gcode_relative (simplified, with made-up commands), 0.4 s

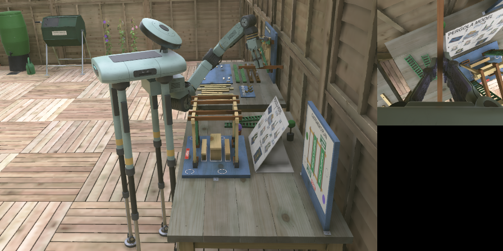R 651 -178 422, 16 -28 -95, -74 -67 7, 12. Base. Camera -463 -2012 962, 32 86 -39, 93 -36 -4

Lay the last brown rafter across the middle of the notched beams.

G91 G1 X-6.7 Y3.0 Z-6.5 A0.0 B-0.1 C0.4 S0.0
